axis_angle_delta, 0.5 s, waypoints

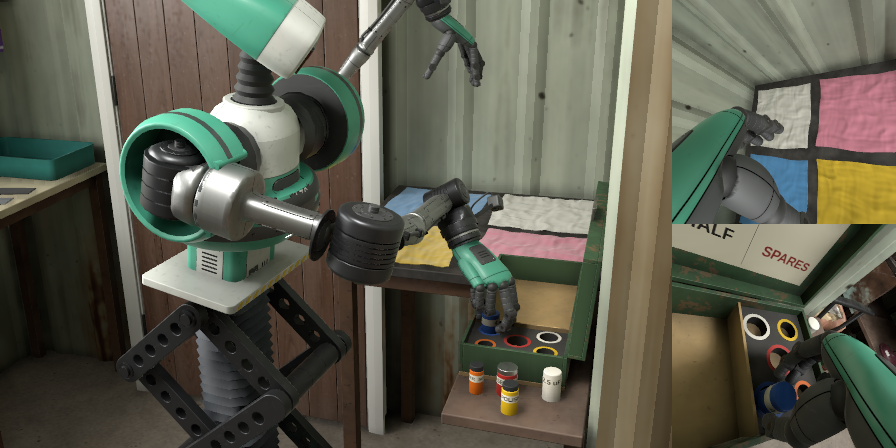R 432 112 849, 0 1 -100, 87 -49 0, 39, tips 15 20 125, 23 74 126, 6 74 126, -10 40 66, -21 39 59. L 191 590 1172, -15 -13 -98, -76 -62 20, 96, tips 15 12 123, 21 -106 124, 4 -106 125, -13 -107 122, -28 -104 102. Base. Camera 770 -1115 1487, -43 83 -34, 89 45 -3

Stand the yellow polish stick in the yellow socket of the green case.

right position: 0.0 0.0 3.6; gripper: 3.9; thumb: 0.0 -0.1 0.0; index: 0.0 0.0 0.0; middle: 0.0 0.0 0.0; ring: 0.0 0.0 0.0; little: 0.0 0.0 0.1
left position: 0.0 0.0 0.0
